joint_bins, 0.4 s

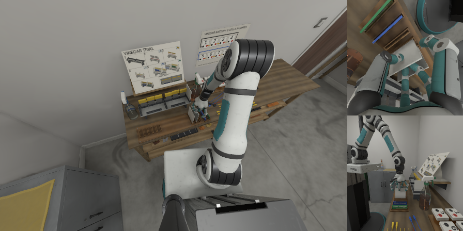R joints 11 33 116 12 34 -124, 512 -55 122, -3 12 -99, -24 96 12, 20, tips 0 -18 147, 58 -19 146, 10 15 146, -10 15 146, -59 -19 146. Torso joints 788. Base. Head -5 58. Camera 11 180 892, 52 -5 -85, -9 -100 0

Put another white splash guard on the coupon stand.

128 128 128 128 128 128 18 128 133 129 128 128 128 126 125 128 129 126 128 128 128 128 128 128 128 128 128 128
